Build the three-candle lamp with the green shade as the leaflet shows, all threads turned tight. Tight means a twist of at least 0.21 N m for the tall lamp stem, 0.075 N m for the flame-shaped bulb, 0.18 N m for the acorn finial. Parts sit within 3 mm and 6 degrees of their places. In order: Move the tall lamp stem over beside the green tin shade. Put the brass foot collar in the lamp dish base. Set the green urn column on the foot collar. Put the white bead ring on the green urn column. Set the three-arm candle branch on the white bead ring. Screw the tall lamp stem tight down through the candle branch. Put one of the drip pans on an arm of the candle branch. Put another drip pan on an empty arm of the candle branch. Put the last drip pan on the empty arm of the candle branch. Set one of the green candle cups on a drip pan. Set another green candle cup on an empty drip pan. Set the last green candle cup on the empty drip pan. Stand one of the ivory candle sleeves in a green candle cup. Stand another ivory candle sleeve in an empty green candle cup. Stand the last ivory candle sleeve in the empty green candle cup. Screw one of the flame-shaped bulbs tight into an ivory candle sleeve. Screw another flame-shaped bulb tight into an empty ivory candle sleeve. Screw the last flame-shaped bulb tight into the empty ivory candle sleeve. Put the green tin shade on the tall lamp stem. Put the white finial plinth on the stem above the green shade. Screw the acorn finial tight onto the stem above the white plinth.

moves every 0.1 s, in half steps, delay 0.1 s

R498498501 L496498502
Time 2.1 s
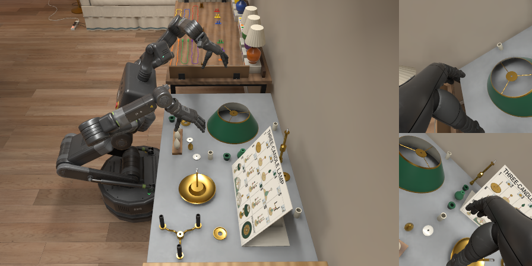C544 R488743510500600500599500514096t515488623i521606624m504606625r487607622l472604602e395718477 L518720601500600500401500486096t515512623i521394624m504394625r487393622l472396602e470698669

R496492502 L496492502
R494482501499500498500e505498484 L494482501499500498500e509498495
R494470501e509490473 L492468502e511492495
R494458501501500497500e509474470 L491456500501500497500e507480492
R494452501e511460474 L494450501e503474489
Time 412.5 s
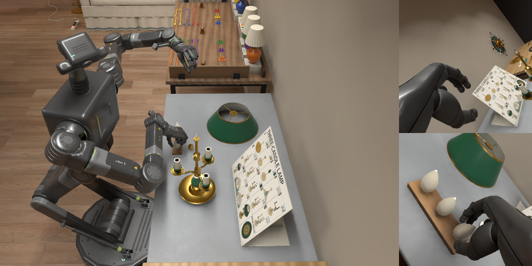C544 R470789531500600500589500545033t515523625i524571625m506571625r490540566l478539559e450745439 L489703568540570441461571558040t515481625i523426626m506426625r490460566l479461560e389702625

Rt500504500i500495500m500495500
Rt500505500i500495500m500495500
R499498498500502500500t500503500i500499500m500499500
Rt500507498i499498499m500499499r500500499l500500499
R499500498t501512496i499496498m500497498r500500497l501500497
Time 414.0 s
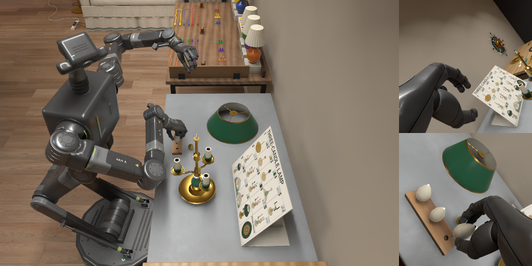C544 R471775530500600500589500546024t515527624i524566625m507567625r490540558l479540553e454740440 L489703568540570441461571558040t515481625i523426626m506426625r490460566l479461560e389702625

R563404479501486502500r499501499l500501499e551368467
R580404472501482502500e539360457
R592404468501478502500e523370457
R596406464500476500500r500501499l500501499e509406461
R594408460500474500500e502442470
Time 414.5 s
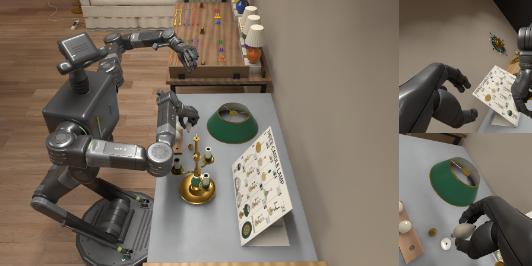C544 R488751525500600500581500558024t515527624i524566625m507567625r490541557l478541551e465707431 L489703568540570441461571559040t515481625i523426626m506426625r490460566l479461560e389702625

R585422456500474500500e499466476
R579436453502476499500
R568456449502476499500
R559474445500474500500
R548488441500474500500
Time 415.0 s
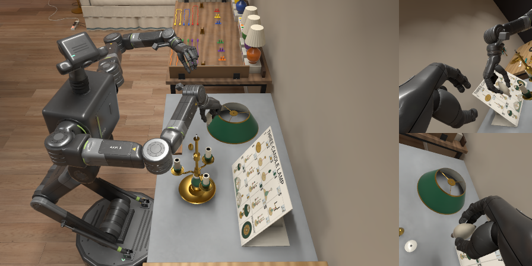C544 R509733515500600500568500574024t515527624i524566625m507567625r490542556l478542551e465698424 L489703568540570441461571559040t515481625i523426626m506426625r490460566l479461560e389702625

R541496436500474500500
R530500431499476498500
R519500427499474498500
R509498421500474500500
R500498417500474500500
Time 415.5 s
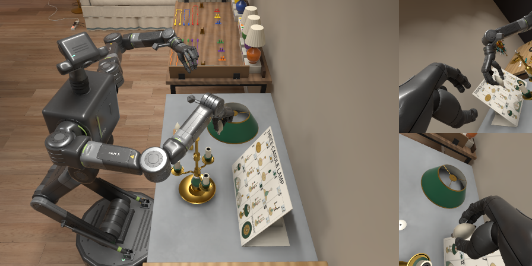C544 R521731497500600500547500588024t515527624i524566625m507567625r490542556l478542551e463701416 L489703568540570441461571558040t515481625i523426626m506426625r490460566l479461560e389702625

R488500412500476500500
R480500409500474500500
R474498406500474500500
R468498404500476500500
R464498404500476500500
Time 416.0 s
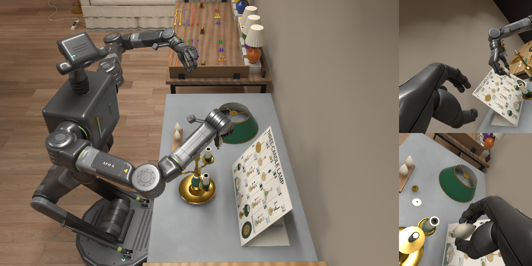C544 R518731474500600500525500597024t515527624i524566625m507567625r490542556l478542551e459705402 L489703568540570441461571559040t515481625i523426626m506426625r490460566l479461560e389702625

R462500409500478500500
R465508424499480503500
R472520440499484503500
R482522460500490500500
R491518478500496500500e489504483
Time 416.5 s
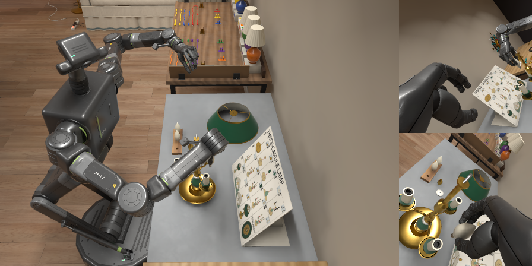C544 R510733453500600500507500600024t515527624i524566625m507567625r490542556l478542551e451709389 L489703568540570441461571559040t515481625i523426626m506426625r490460566l479461560e389702625

R495510491
R498504496
hold
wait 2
R498498496500498500500
R495500494
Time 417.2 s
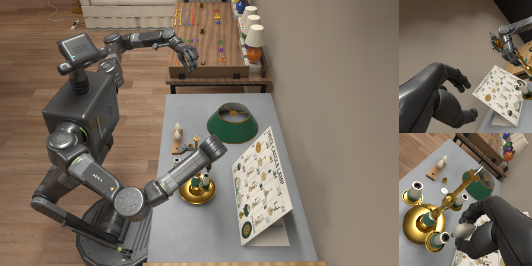C544 R508736450500600500505500600024t515527624i524566625m507567625r490542556l478542551e449710386 L489703568540570441461571558040t515481625i523426626m506426625r490460566l479461560e389702625

R492502493502500499500
R492504493
R492504493
R492504493503500501500
R493506495
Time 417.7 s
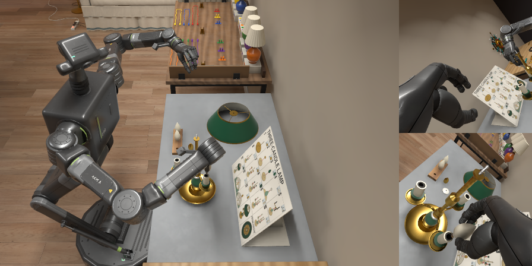C544 R507737449501600501504499600024t515527624i524566625m507567625r490542556l478542551e447711384 L489703568540570441461571559040t515481625i523426626m506426625r490460566l479461560e389702625

R495508494502500499500t501510498m499493498r500501499
R495508496
R498506496502500499500
R499504498
R499504498
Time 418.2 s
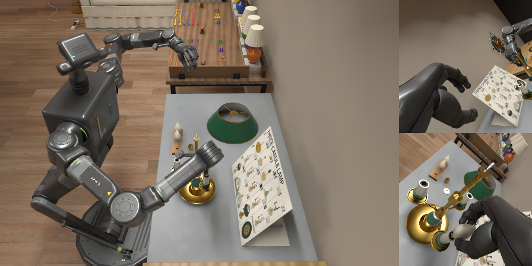C544 R506739448501600503504497600024t516526624i524565625m506565625r490543555l478542551e446713383 L489703568540570441461571559040t515481625i523426626m506426625r490460566l479461560e389702625

hold
R499502498t500512497i500495499m500495498
R499502498
R499504498
hold
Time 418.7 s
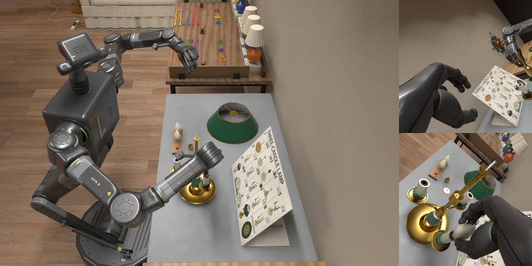C544 R506740448501600503504497600024t515526624i524565625m506566625r490543555l478542551e446713383 L489703568540570441461571559040t515481625i523426626m506426625r490460566l479461560e389702625

R499502498
R499502498
R499502498
R499502498
R499504498
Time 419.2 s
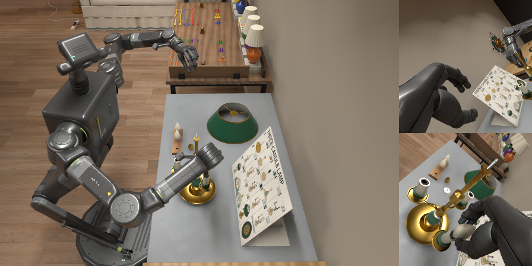C544 R506741448501600503504497600024t515527624i524565625m506566625r490543555l478542551e446714383 L489703568540570441461571559040t515481625i523426626m506426625r490460566l479461560e389702625

hold
R499502498
R499504498
hold
R499498498
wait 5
R499500498500514500500
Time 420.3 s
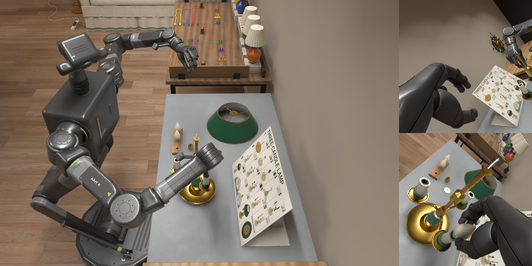C544 R506741448501600503504497600024t515527624i525565625m506566625r490543555l478542551e446714383 L489703568540570441461571559040t515481625i523426626m506426625r490460566l479461560e389702625

R499500498500530500500
R499500498500558500500
R499500498500584500500
R499500498500596500500
R497500499500598500500
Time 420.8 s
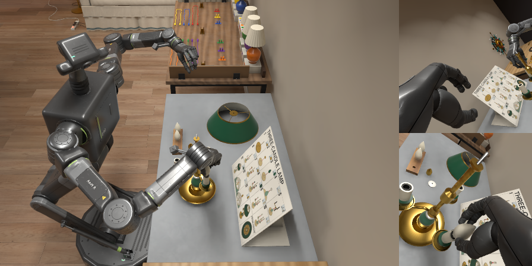C544 R506741448501600502542498591024t515527624i525565625m506566625r490543555l478542551e440714377 L489703568540570441461571558040t515481625i523426626m506426625r490460566l479461560e389702625

R499500498500598500500
R500502500500600500500
R500502500500600500500
R500500500500600500500
R502500499500598500500t502510498i498494499
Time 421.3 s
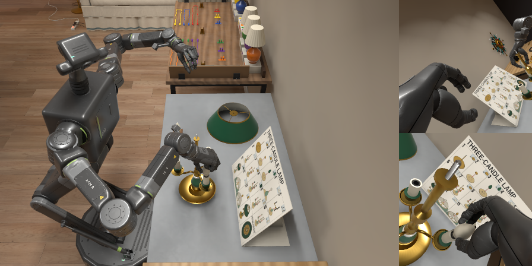C544 R506741449502600500597498523024t515527624i525565625m506566625r490543555l478542551e440713377 L489703568540570441461571559040t515481625i523426626m506426625r490460566l479461560e389702625

R502500499500600500500e558494569
R500502500498602501500e560468573
R500502500498592501500e553442567
R500500500498560501500
R499500498e513480520
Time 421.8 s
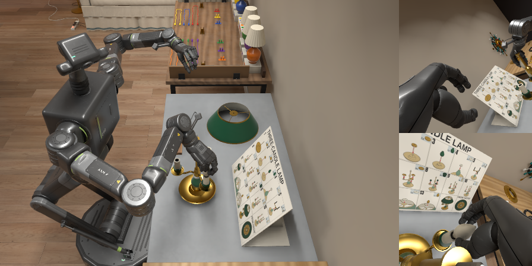C544 R506741449502600498584497447024t515527624i524565626m506566625r490543555l478542551e454707393 L489703568540570441461571559040t515481625i523426626m506426625r490460566l479461560e389702625

hold
hold
hold
R499500498500498500500t501506499i499497499m500497499
R499500498500494500500t499500500i500499500m500499500e499488498
